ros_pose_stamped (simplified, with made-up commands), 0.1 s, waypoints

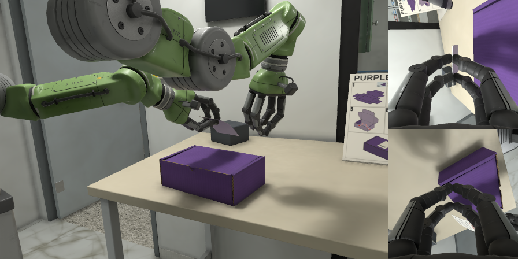R 512 -133 170, -1 24 -97, -91 40 11, 0, tips 19 -6 147, 18 6 147, -18 7 147, -18 -6 147. L 473 -3 188, 87 -16 -47, -46 9 -88, 0, tips 18 4 146, 18 -8 147, -18 -6 146, -18 6 146. Base. Camera -168 -534 352, 72 66 -22, 67 -74 -6
right_pose: {position: {x: 0.5123, y: -0.1331, z: 0.1701}, orientation: {x: -0.539, y: 0.834, z: 0.106, w: 0.060}}
right_gripper: {position: 0.0000}
right_thumb: {thumb_x: 0.0187, thumb_y: -0.0064, thumb_z: 0.1468}
right_index: {index_x: 0.0184, index_y: 0.0057, index_z: 0.1473}
right_middle: {middle_x: -0.0184, middle_y: 0.0066, middle_z: 0.1465}
right_ring: {ring_x: -0.0184, ring_y: -0.0057, ring_z: 0.1468}
left_pose: {position: {x: 0.4734, y: -0.0034, z: 0.1880}, orientation: {x: -0.546, y: 0.661, z: -0.396, w: 0.329}}
left_gripper: {position: 0.0000}
left_thumb: {thumb_x: 0.0184, thumb_y: 0.0038, thumb_z: 0.1464}
left_index: {index_x: 0.0184, index_y: -0.0077, index_z: 0.1466}
left_middle: {middle_x: -0.0184, middle_y: -0.0061, middle_z: 0.1457}
left_ring: {ring_x: -0.0184, ring_y: 0.0058, ring_z: 0.1457}
base: {forward: 0.0000, left: 0.0000, turn_left: 0.000}

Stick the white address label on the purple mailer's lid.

right_pose: {position: {x: 0.5128, y: -0.1330, z: 0.1699}, orientation: {x: -0.539, y: 0.833, z: 0.105, w: 0.059}}
right_thumb: {thumb_x: 0.0187, thumb_y: -0.0033, thumb_z: 0.1449}
right_index: {index_x: 0.0184, index_y: -0.0002, index_z: 0.1444}
right_middle: {middle_x: -0.0184, middle_y: 0.0021, middle_z: 0.1444}
right_ring: {ring_x: -0.0184, ring_y: -0.0007, ring_z: 0.1448}
left_pose: {position: {x: 0.4450, y: -0.0276, z: 0.1861}, orientation: {x: -0.553, y: 0.656, z: -0.392, w: 0.333}}
left_thumb: {thumb_x: 0.0184, thumb_y: -0.0051, thumb_z: 0.1423}
left_index: {index_x: 0.0184, index_y: 0.0063, index_z: 0.1400}
left_middle: {middle_x: -0.0184, middle_y: 0.0043, middle_z: 0.1411}
left_ring: {ring_x: -0.0184, ring_y: -0.0050, ring_z: 0.1406}
base: {forward: -0.0002, left: 0.0002, turn_left: 0.000}
